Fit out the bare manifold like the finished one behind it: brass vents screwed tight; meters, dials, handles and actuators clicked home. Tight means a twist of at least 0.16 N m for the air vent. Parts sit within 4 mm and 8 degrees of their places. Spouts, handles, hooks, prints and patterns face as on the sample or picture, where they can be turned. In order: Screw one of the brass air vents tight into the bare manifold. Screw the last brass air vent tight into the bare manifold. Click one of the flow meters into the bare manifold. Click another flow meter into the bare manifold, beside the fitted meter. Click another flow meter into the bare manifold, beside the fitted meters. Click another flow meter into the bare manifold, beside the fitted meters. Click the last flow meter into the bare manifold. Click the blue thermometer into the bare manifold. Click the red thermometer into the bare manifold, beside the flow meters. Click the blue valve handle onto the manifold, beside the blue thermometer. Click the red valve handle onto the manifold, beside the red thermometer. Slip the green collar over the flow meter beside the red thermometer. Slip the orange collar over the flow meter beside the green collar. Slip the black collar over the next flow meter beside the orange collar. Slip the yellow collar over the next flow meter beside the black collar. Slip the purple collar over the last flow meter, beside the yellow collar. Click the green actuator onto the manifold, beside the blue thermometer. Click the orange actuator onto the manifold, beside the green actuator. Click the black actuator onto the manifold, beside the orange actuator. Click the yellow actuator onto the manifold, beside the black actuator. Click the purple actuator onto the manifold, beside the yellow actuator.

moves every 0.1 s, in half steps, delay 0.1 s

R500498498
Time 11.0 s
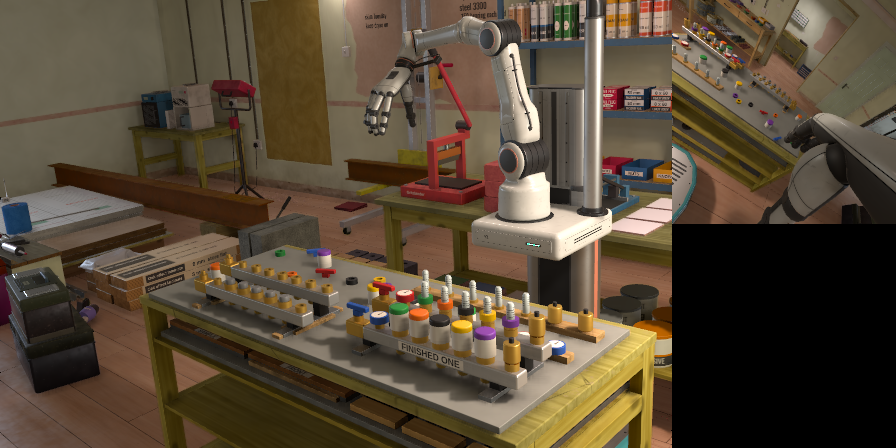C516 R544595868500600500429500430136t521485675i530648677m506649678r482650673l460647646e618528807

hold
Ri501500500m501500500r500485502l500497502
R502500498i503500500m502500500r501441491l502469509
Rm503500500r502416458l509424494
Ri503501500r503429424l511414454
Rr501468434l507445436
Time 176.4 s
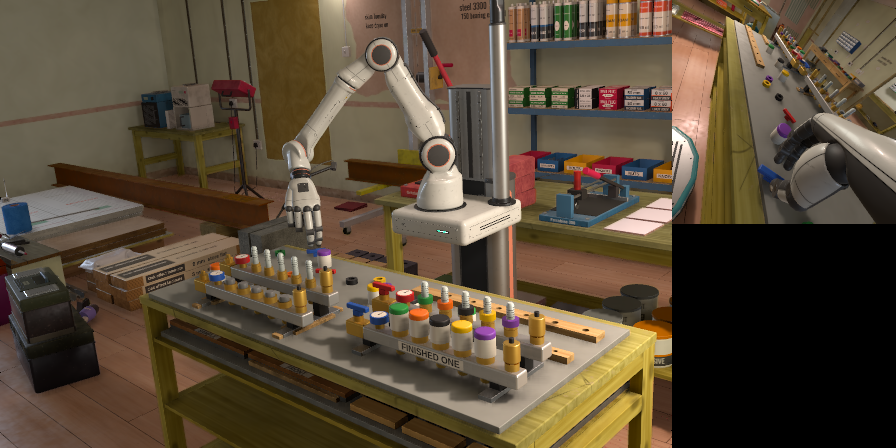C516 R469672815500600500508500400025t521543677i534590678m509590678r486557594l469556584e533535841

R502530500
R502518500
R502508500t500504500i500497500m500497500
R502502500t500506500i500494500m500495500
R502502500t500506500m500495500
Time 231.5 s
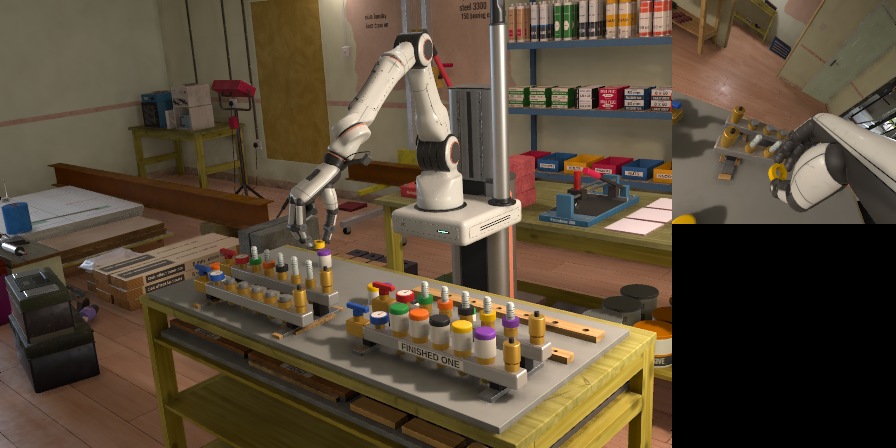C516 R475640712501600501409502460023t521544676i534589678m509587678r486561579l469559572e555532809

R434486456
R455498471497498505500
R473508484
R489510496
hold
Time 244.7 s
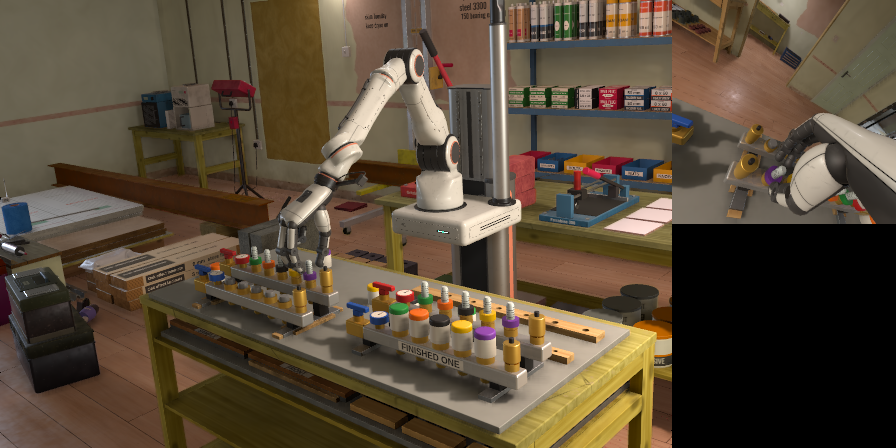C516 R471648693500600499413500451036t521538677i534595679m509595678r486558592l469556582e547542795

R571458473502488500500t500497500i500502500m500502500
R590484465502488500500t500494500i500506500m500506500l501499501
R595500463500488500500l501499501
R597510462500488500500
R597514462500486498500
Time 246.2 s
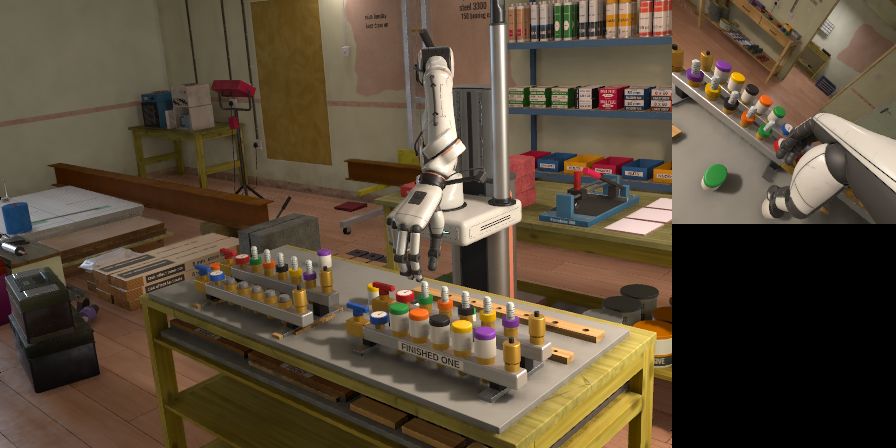C516 R543650663499600500434500425048t521532677i534601679m509601678r486557594l470555585e569543785

R578542469500488498500
R565544475498490498500
R542540485498494498500
R517530495498496498500
R502516502
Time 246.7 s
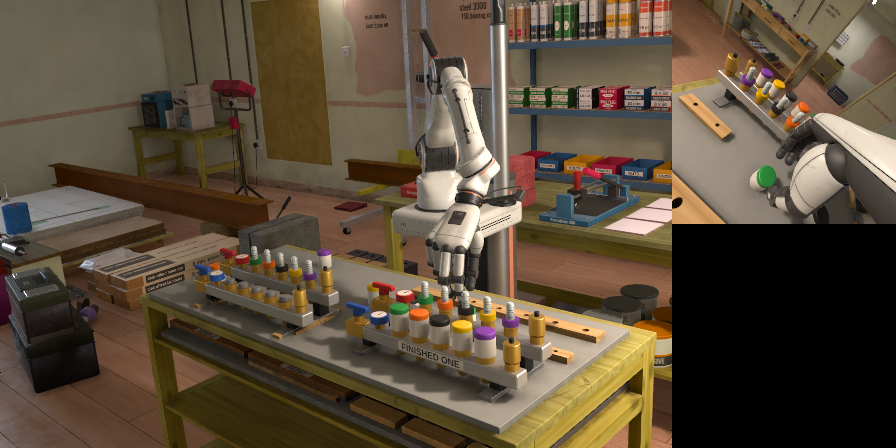C516 R562662655499600501442500419048t521532677i534601679m509601678r486557594l470555585e575550777

R499504504
R498498502
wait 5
R501496504
hold
hold
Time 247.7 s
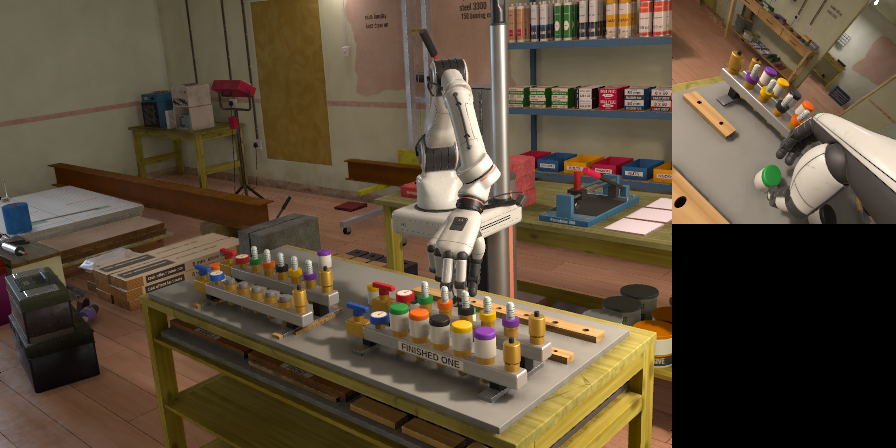C516 R563664655500600500442500418048t521532677i534601679m509601678r486557594l470555585e575551776

R499500504
R499506504
R500516502
R500530502
R500540502
R501536504
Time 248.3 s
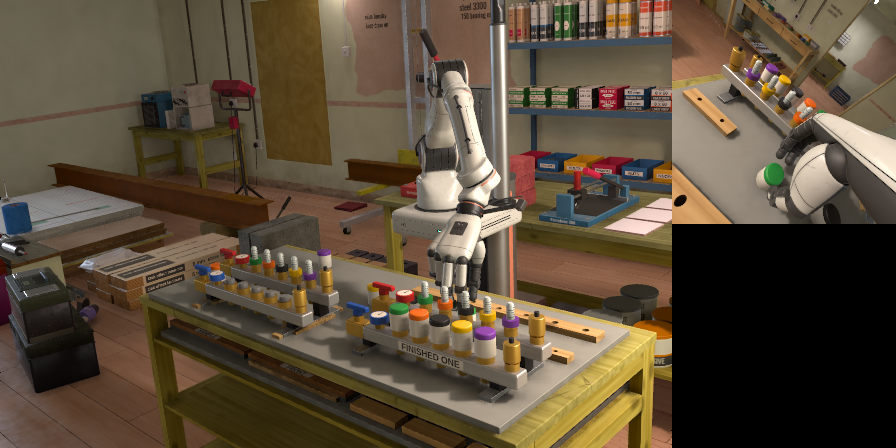C516 R563668655500600500442500418048t521532677i534601679m509601678r486557594l470555585e575552775

R501522504
R500510502
R498504502t500505500i500495500m500496500
Rt500507500i500493500m500494500
R500498502t500507500i500493500m500494500
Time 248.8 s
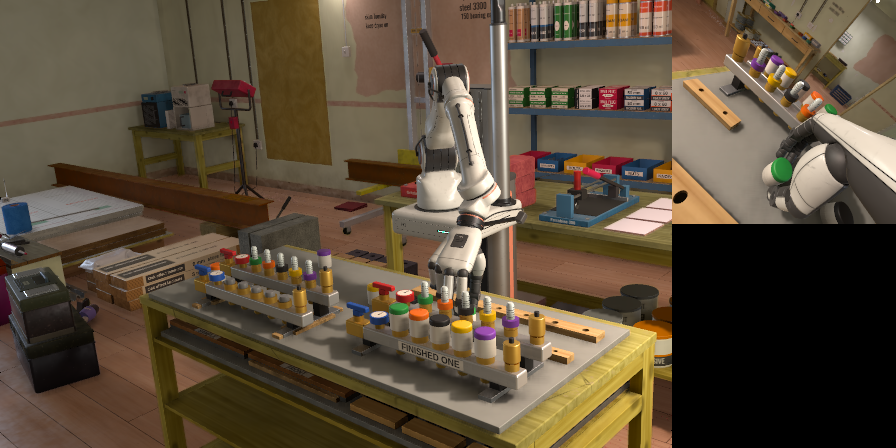C516 R563675655500600500442500418046t521533677i534600679m509600678r486557594l470555585e575555772

R500500502t500505500i500498500m500494500
Rt500500499i500499499m500494499
Rm500498499
R501502504t501509498i499492498m499496498r500501499l500500499
Rt501519496i499489498m499494498r500500496l501500496
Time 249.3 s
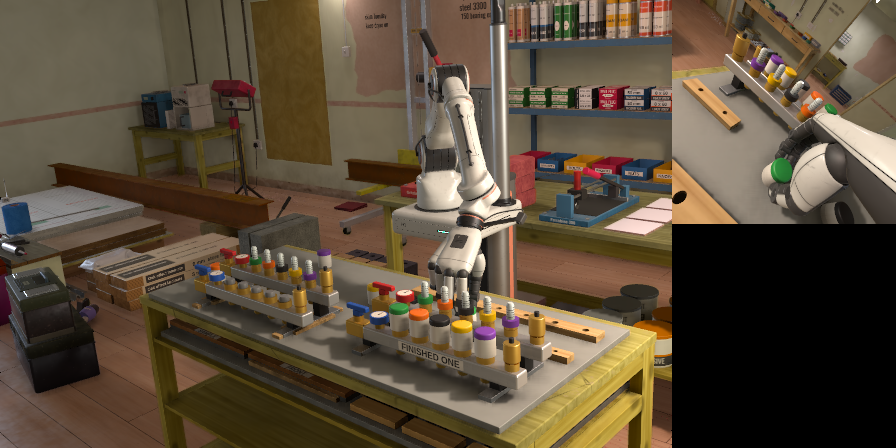C516 R563675655500600500442500418036t521536677i534596678m509593678r486557594l470555585e575555772

Rt501520496i499489498m499493498
Rt502521495i498488497m500492497r500500496l501501496
Rt502522494i498487497m500491497r500500496l501501496
R500498502t502523494r500500496
R498486502r500501496l500501497
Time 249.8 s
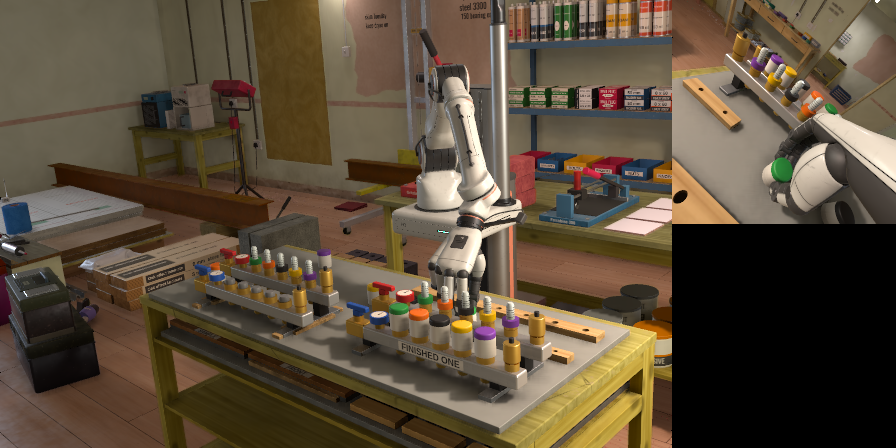C516 R563675655500600500442500418033t521539676i534595678m509592678r486557588l470556579e575555772

R498468502r500501496l500501497
R493438505
R485414508i498486496m500490496r500501496l500501497
R470402515
R453406522502502500500
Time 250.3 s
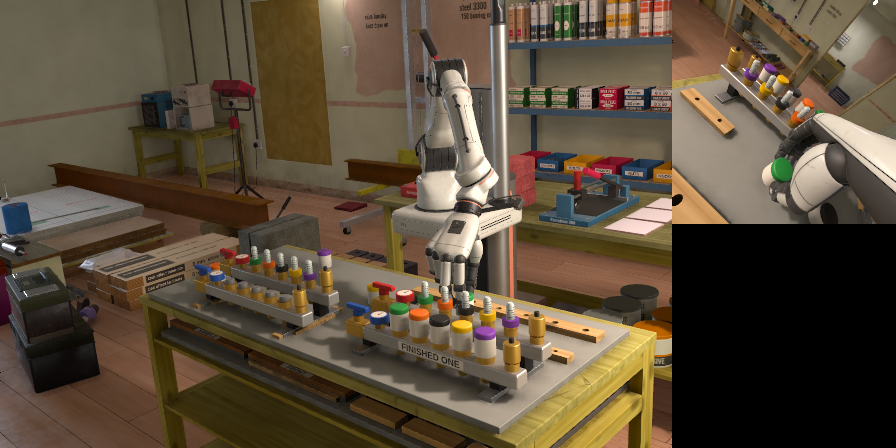C516 R561664656500600500442500418033t521539676i534595679m509592678r486558583l470558575e574550777

R436418528502506500500r499502498l500501499
R424430534500510500500
R413442540500512500500
R407454541500512500500r500502499
R401464542502512500500
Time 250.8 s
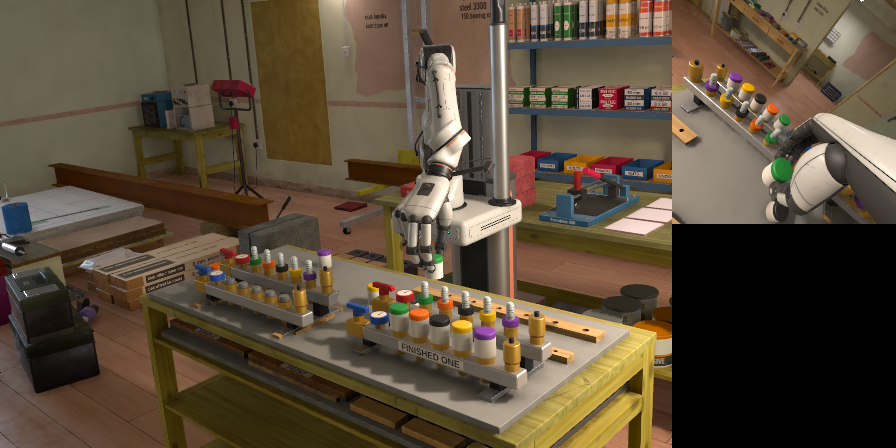C516 R543643664500600500437500422033t521539677i534594678m509592678r486560580l469559573e568541789

R404472544502512500500
R402478544500514502500
R402482544500514502500
R400488544500514502500
R398490545500514502500
